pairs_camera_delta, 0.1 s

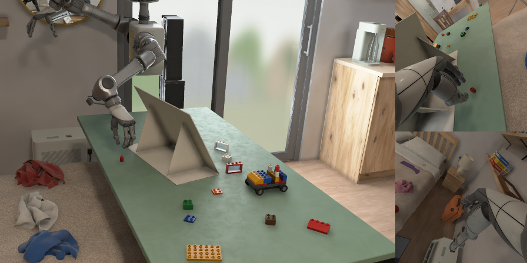R -791 -496 2318, -5 94 34, -97 3 -24, 104, tips 9 -10 133, 25 112 135, 6 113 135, -11 113 131. L -299 45 1787, -6 94 34, -81 -25 54, 27, tips 15 -29 134, 25 -72 135, 7 -72 135, -11 -44 71. Base. Camera 749, 6 -94 -34

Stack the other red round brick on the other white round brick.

R: position x=+0 y=+1 z=-1 thumb thumb_x=+0 thumb_y=+0 thumb_z=+0 index index_x=+0 index_y=+0 index_z=+0 ring ring_x=+0 ring_y=+0 ring_z=+0 | L: position x=-1 y=+35 z=+3 rotation rx=-0.1 ry=+0.2 rz=+0.1 grip=+1 thumb thumb_x=+0 thumb_y=+0 thumb_z=+0 middle middle_x=+0 middle_y=+0 middle_z=+0 ring ring_x=+0 ring_y=+0 ring_z=+0 | base forward=+0 left=+0 turn_left=+0.0
